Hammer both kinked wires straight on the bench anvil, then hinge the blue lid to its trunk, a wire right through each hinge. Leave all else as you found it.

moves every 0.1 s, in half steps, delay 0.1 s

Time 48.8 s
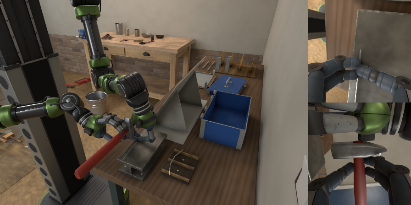C530 R472605375587493452499401512014t500483645i512514646m488514646e340585384 L482624392478597511588525458000t500503626i512492630m488492629e437586465

R461390498490498481500
R457466514497500495500
R468538522504502507500
R484546517 Lt500485489i500515491m500514493
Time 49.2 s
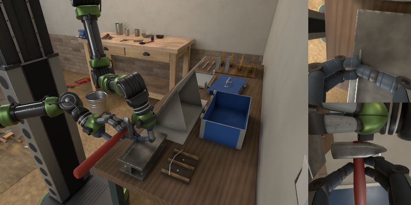C530 R469600376587490452496401513014t500483645i512514646m488514646e337583382 L482624392478597511588525459000t500504626i512493630m488492630e437586465

hold
R497508504501500502500
R498502501
hold
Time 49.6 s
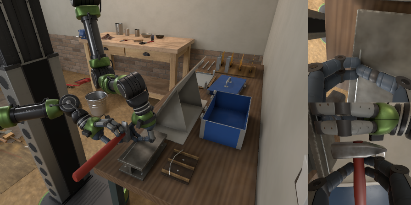C530 R467606378587494451499401511014t500483645i512514646m488514646e337583381 L482624392478597511588525459000t500503627i512492630m488492630e437586465

R497496499 L497508504
R488484491500506500500 L497496504
R477472478499510498500 L497484504
R464466467498514496500 L497472504
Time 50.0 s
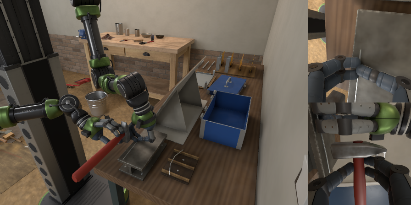C530 R466606377587494451500401511014t500483645i512514646m488514646e336583381 L482624392478597511588525459000t500504627i512493630m488493630e437586465

R456466460500514496500 L501466502
R449474455500516496500 L520472503495500491500
R448480453500514496500 L541484505491500484500
R447486451498514496500 L560496506489498476500
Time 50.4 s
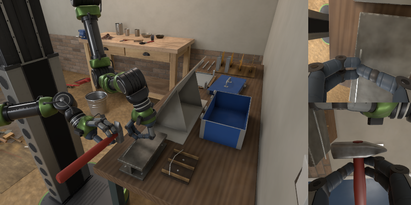C530 R461601371583493445499401511014t500483645i512514646m488514646e331581380 L483620392478597511588524459000t500504627i512493630m488493630e437586464

R448490453498514496500 L570502508488498473500
R447492451498514496500 L573504509487498471500
R447494451501514497500 L570504508487500471500
R447494451500514496500 L550512505489500479500
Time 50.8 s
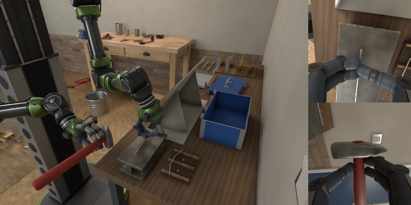C530 R453600363579491439498401511014t500483645i512514646m488514646e325578381 L493620393491599505590511458000t500504627i512493630m488493630e437587467

R447494451500514496500 L530518504
R447492451500514496500 L511520503
R449492452499512498500 L504518503i500514491m500514491
R463492465499510498500 L501512502
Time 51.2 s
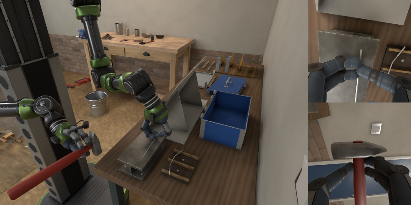C530 R444599355574490433497401511014t500483645i512514646m488514646e318574386 L499622393500600501591500458000t500504627i512493630m488493630e436587469

hold
hold
hold
R497498504500500500500
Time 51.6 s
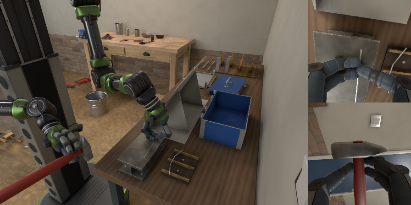C530 R440598351571489430497401512014t500483645i512514646m488514646e315572391 L500623393500600500591500458000t500504627i512493630m488493630e436587469

R497498504
Lt500488491i500511493m500511493
Lt500496497i500504498m500504498
Lt500501500i500499500m500499500
Lt500502500i500498500m500498500
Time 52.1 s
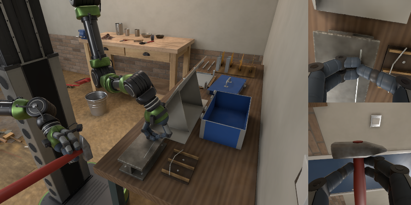C530 R440598351571490430497401512014t500483645i512514646m488514646e315572390 L500623393500600500591500458000t500504627i512493630m488493630e436587469

Lt500504500i500496500m500496500
Lt500505500i500495500m500495500
Lt500508501i500493500m500493500
Lt500507501
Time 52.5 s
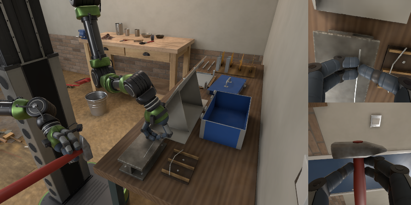C530 R440598351571490430497401512014t500483645i512514646m488514646e315572390 L500623393500600500591500458000t500508627i512490630m488490630e436587469

Lt500505501
Lt500504501i500499500m500499500
Lt500503502
Lt500503502
L499498503t500503502
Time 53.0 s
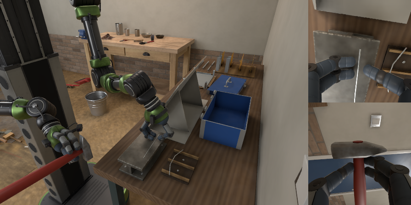C530 R440598351571489430497401512014t500483645i512514646m488514646e315572390 L500623393500600500591500458012t500515629i512485630m488485630e436587469

L499488503t500503502
L504476498t500503502
L520462473503502505500
L540460444506504511500t500499499
L562484426509506516500
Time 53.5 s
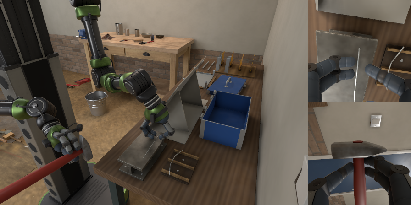C530 R440598351571489430497401512014t500483645i512514646m488514646e315572390 L500621392499600500591501458015t500517631i512485630m488485630e437587468

R500498500 L575518421509508518500
L571558430509508518500
L558580444506506515500
L536568465503504510500
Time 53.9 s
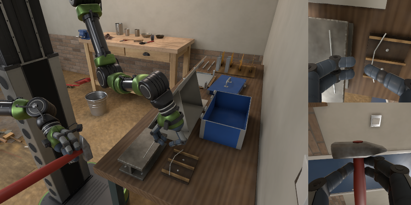C530 R440598351571490430497401512014t500483645i512514646m488514646e315572391 L510621380491599506589511455014t500516629i512485630m488485630e449580453

L517542484
hold
hold
hold
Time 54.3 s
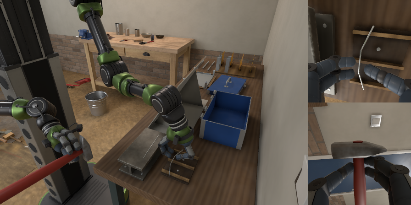C530 R440598351571490430497401512014t500483645i512514646m488514646e314572390 L515630376486599508587516454014t500516629i512485630m488485630e454575448

L499500503500500500500
hold
L499500503
L498510501
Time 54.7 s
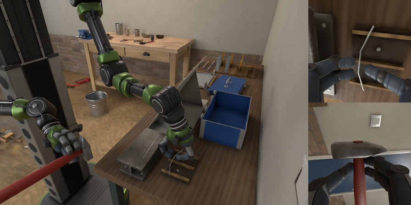C530 R440598351571490430497401512014t500483645i512514646m488514646e314572391 L515630376486599508587516454014t500516629i512485630m488485630e454575448

L496520502
L496528502
L497526504
L499518503
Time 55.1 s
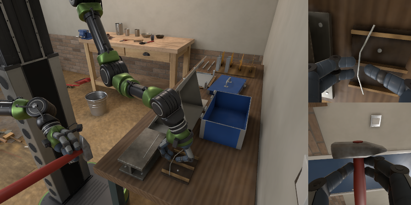C530 R440598351571490430497401512014t500483645i512514646m488514646e314572391 L515633376486599508587516454014t500516629i512485630m488485630e454575448

Lt500500501
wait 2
Lt500502503
Lt500503503
Lt500499503i500504500m500504500
Lt500498502i500505500m500505500
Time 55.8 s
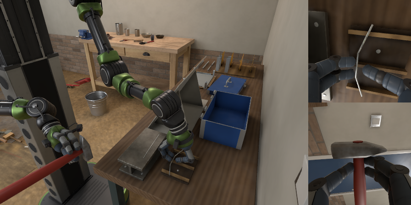C530 R440598351571489430497401512014t500483645i512514646m488514646e315572391 L515634375487599507587515454011t500513628i512485630m488485630e454575448

Lt500497502
Lt500497501i500505500m500505500
Lt500497502i500505500m500505500
Lt500497502i500505500m500505500
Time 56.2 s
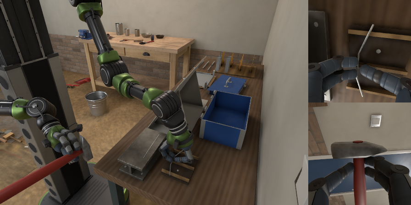C530 R440598351571489430497401512014t500483645i512514646m488514646e315572391 L515634375487599507587515454001t500509628i512490630m488490630e454575448

Lt500498502i500504500m500504500
Lt500499500i500502499m500502499
hold
Lt500499499i500503498m500503498
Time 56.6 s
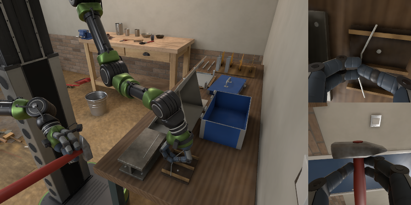C530 R440598351571489430497401512014t500483645i512514646m488514646e314572391 L515634376486599507587515454000t500505628i512494631m488494631e454575448

hold
Lt500498500
hold
L497502504
L497496504t500497499i500504498m500504498
L497486504
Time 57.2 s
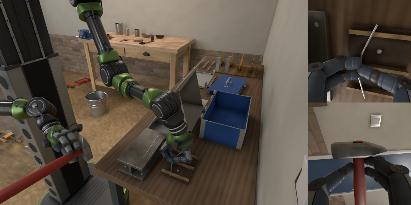C530 R440598351571489430497401512014t500483645i512514646m488514646e314572391 L515634376486599507587516454000t500505627i512494630m488494630e454575448

L497472504t500496498i500505497m500505497
L496456500500498500500
L481438490498494496500t500495497i500506497m500506497
L463422477495490496500
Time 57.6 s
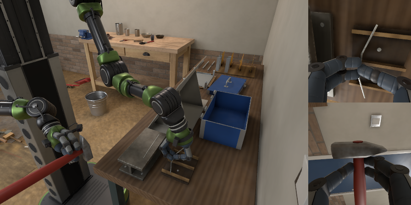C530 R440598351571490430497401512014t500483645i512514646m488514646e314572391 L515631376486599508587516454000t500505628i512494630m488494630e454575448

L436422471494486492500t500494496i500507496m500507496
L414430471494484492500
L397448478494482492500t500492495
L385462485494482492500
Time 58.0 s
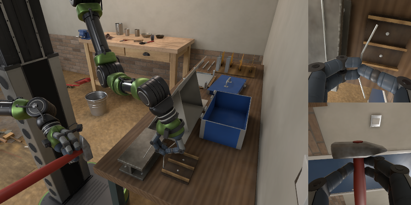C530 R440598351571489430497401512014t500483645i512514646m488514646e314572391 L505619371490599504591511460000t500506628i512495631m488495631e450577448

L380478487494482492500t500491494i500508495m500508495
L377494491494484492500
L379510490494482492500
L387522488493482490500t500490493i500509494m500509494
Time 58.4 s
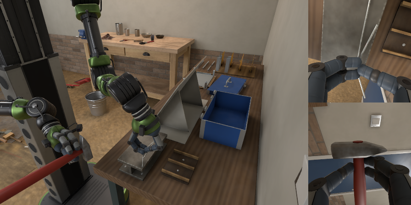C530 R440598351571489430497401512014t500483645i512514646m488514646e314572391 L487616368494600499595505468000t500505628i512495631m488495631e441580450

L417522490494484494500
L452514494
L481504499499496498500
hold
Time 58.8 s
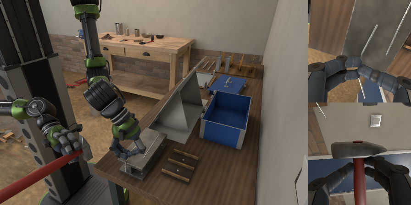C530 R440598351571489430497401512014t500483645i512514646m488514646e315572391 L475619366498600496597501476000t500505628i512495631m488495631e434583453

L497500504500500500500
hold
L497500504
L497510504t500493496i500507496m500507496
L497520504t500494497i500506497m500506497
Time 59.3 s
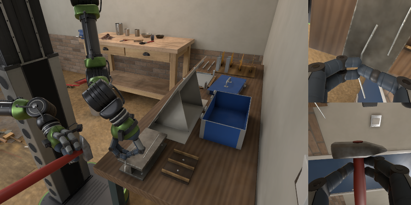C530 R440598351571490430497401512014t500483645i512514646m488514646e315572391 L475619366498600496597501476000t500505628i512495631m488495631e434583453

L497524504t500496497i500505497m500505497
L497520504t500496498i500504497m500504497
Lt500497499i500503498m500503498
hold
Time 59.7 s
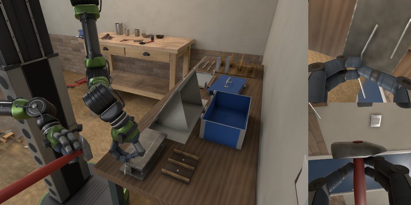C530 R440598351571490430497401512014t500483645i512514646m488514646e315572391 L474623367498600496597501476000t500506628i512495631m488495631e434583454

Lt500498499
L499500503
Li500502498
hold
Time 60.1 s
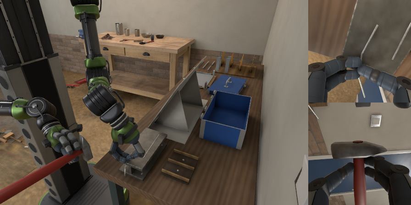C530 R440598351571490430497401512014t500483645i512514646m488514646e315572391 L474623367498600496597501476000t500506628i512495631m488494631e434583454

Lt500499500i500502499m500502499
Li500501500m500501500
Lt500501500i500499500m500499500
Lt500502500i500498500m500498500
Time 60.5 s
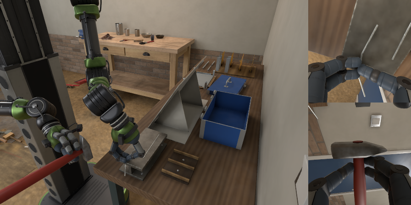C530 R440598351571490430497401512014t500483645i512514646m488514646e315572391 L474623367498600497597501476000t500506628i512494631m488494631e434583454

Lt500504500i500496500m500496500
Lt500505500i500495500m500495500
Lt500509501i500491501m500492500
Lt500510501i500491500
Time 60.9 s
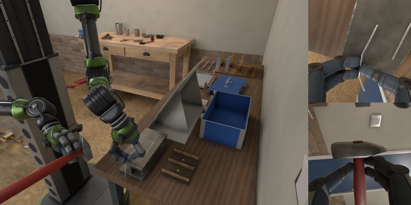C530 R440598351571490430497401512014t500483645i512514646m488514646e315572391 L474623367498600496597501476000t500509628i512492630m488491631e434583454

Lt500509501i500494500
Lt500507502i500498500m500499500
Li500501500
L504500503
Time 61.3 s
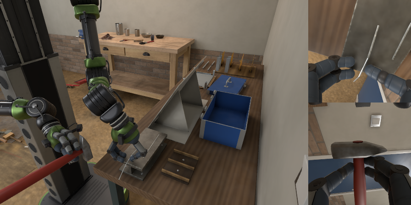C530 R440598351571489430497401512014t500483645i512514646m488514646e315572391 L474623367498600496597501476016t500518629i512484630m488485631e434583454

L505498502t500502502
L505488502
L505476504498502501500t500501501
L509474518494510506500t500499501
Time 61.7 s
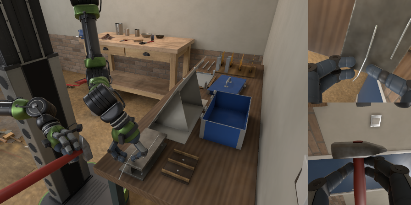C530 R440598351571490430497401512014t500483645i512514646m488514646e315572391 L475622366498600496597501476017t500520630i512485630m488486631e434583454

L514476535490520510500t500496499
L520484550485530515500
L523486556483532516500
L518490542488524511500
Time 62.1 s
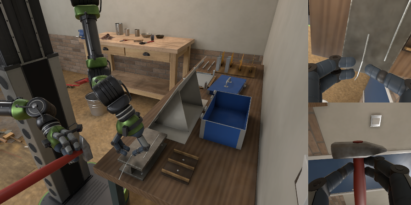C530 R440598351571489430497401512014t500483645i512514646m488514646e315572391 L477619372491599491593505464014t500516629i512485630m488486631e435585461

L512494526492514506500
hold
hold
hold
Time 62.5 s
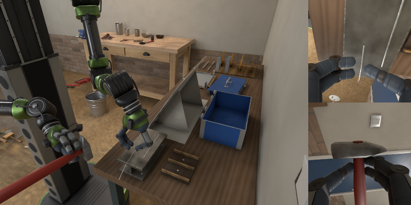C530 R440598351571490430497401512014t500483645i512514646m488514646e315572391 L479618375487598488590507458013t500516629i512485630m488486631e435586464

hold
L500508500
L502518499
L502522499
L500518500
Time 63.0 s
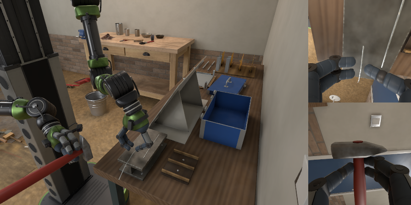C530 R440598351571490430497401512014t500483645i512514646m488514646e315572391 L479619375487598488590507458013t500516629i512485630m488486631e435586464

hold
L499504503500500500500
hold
L499500503
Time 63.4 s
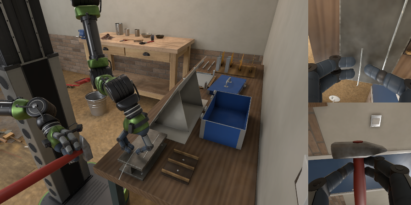C530 R440598351571490430497401512014t500483645i512514646m488514646e315572391 L479622374487599488590507458013t500516629i512485630m488486631e435586464

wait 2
Lt500495500i500505500m500506499
hold
Lt500495500i500505500
Lt500495500i500505500m500505500
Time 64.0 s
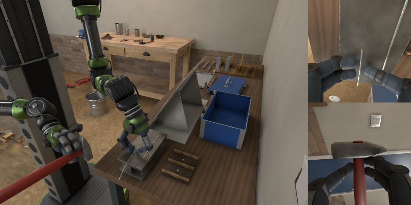C530 R440598351571490430497401512014t500483645i512514646m488514646e315572391 L479622374487599489590507458007t500513629i512488631m488489631e435586464

Lt500495500i500505500m500505500
Lt500495500i500505500
Lt500498499i500501499m500501499
Lt500495496i500504497m500504497
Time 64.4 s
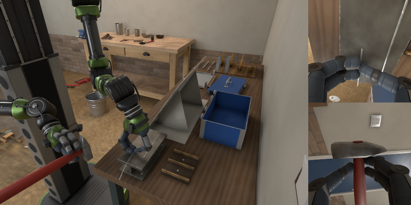C530 R440598351571490430497401512014t500483645i512514646m488514646e315572391 L479622374487599489590507458000t500507629i512494631m488494631e435586464

Lt500491493i500507495m500508495
hold
Lt500491494
Lt500490493i500507496m500508495
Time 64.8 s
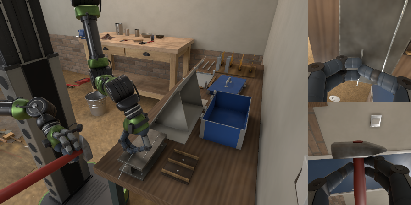C530 R440598351571490430497401512014t500483645i512514646m488514646e315572391 L479622374487599489590507458000t500506628i512495629m488495630e435586464

Li500508496m500509495
L499494503t500489492
L499486503
L499476503496500502500
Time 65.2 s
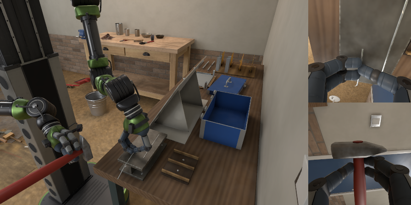C530 R440598351571490430497401512014t500483645i512514646m488514646e315572391 L479622374487599489590507458000t500506628i512495629m488495630e435586464

L499464503488500507500
L502458521481502510500
L504454554479506511500t500491494i500507497m500508496
L510472586480508509500
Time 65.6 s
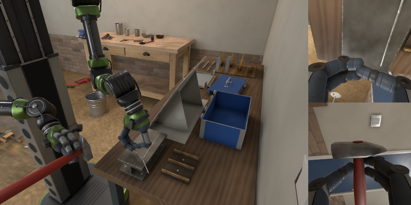C530 R440598350571490430497401512014t500483645i512514646m488514646e315572391 L479618375485598484590507457000t500503626i512497628m488497629e435586465

L511502605480510509500
L510522595483510507500t500492495i500506497
L506522565
Lt500493496i500505498m500506497
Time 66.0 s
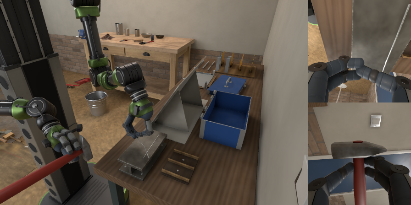C530 R440598351571489430497401512014t500483645i512514646m488514646e315572391 L481616388479594475588507453000t500503627i512498629m488497629e431589478

L499504512
Lt500494497i500504498m500505497
Lt500496498i500503499m500504498
hold
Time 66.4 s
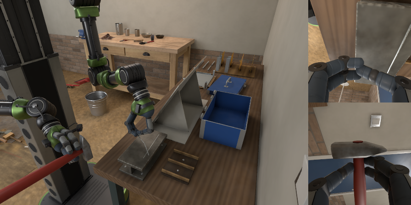C530 R440598351571490430497401512014t500483645i512514646m488514646e315572391 L481618392478594473587506451000t500503628i512498629m488497630e429590481

L498500501500502500500t500497498i500502499m500503498
L494500497497506499500t500498499m500502499
L489500492496510497500
L483500489494516497500
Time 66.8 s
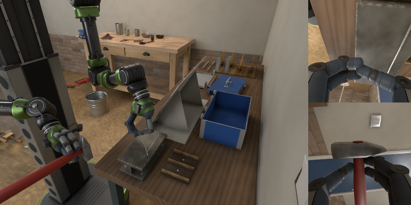C530 R440598351571489430497401512014t500483645i512514646m488514646e315572391 L481618391478594473586506450000t500503628i512497630m488497630e429590481

L478500485493520495500i500502499
L476500481491524496500
L475502479491524496500
L479502482491522496500
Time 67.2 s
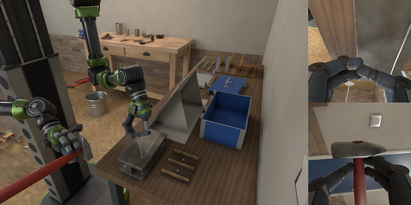C530 R440598351571489430497401512014t500483645i512514646m488514646e315572391 L478618389477593472581503442000t500503628i512497630m488497630e428590482

L482506487492516498500
L490512494
L495518498
L498520501
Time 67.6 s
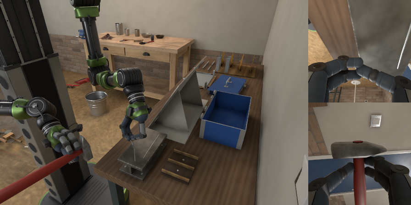C530 R440598351571490430497401512014t500483645i512514646m488514646e315572391 L475619386476592471575499434000t500503628i512497630m488497630e427590482

L499516503
hold
hold
hold
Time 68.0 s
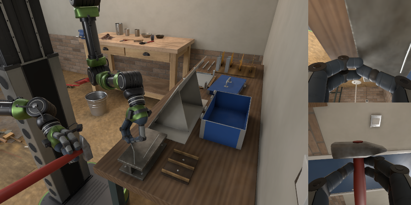C530 R440598351571490430497401512014t500483645i512514646m488514646e315572391 L475622386475592470575499434000t500503628i512497630m488497630e427590483

hold
Lt500499499i500501499m500500499
Lt500504500i500496500m500495500
Lt500510501i500491500m500490500
Lt500511501i500490500m500489500
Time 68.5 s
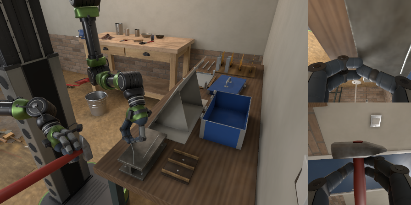C530 R440598351571489430497401512014t500483645i512514646m488514646e315572391 L475622386476592470575499434000t500504628i512496630m488496630e427590483

Li500492501
hold
hold
hold
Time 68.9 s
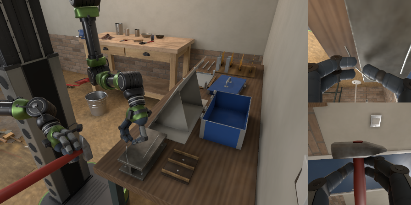C530 R440598351571489430497401512014t500483645i512514646m488514646e315572391 L475622386476592470575499434011t500515629i512486630m488486630e427590483

hold
hold
L498492501
L498480501
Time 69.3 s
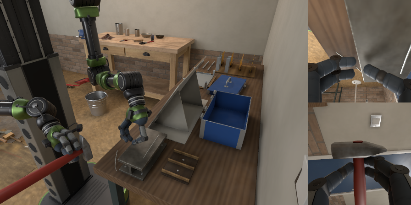C530 R440598351571489430497401512014t500483645i512514646m488514646e315572391 L475622386476592470575499434012t500515629i512486631m488485630e427590483

L498468501
L498460501
L500464500504492500500
L503476496510478497500
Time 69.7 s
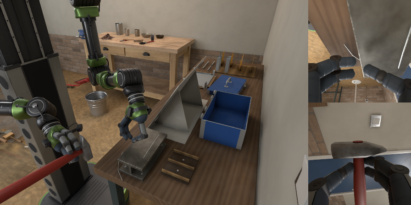C530 R440598351571489430497401512014t500483645i512514646m488514646e315572391 L475618386476592470575498434012t500515629i512486631m488485630e427590482

L504486491519458497500
L506492486525440496500
L507494483528428494500
L507496480532422492500
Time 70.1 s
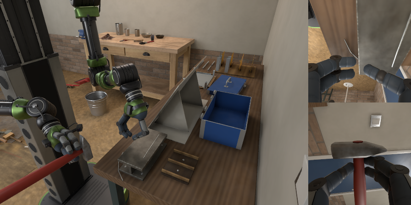C530 R440598351571489430497401512014t500483645i512514646m488514646e315572391 L476615385481595474585502448012t500515629i512486631m488485630e429589479

L509494479532420492500
L508494477532418492500
L509494479532418492500
L509494479532422492500
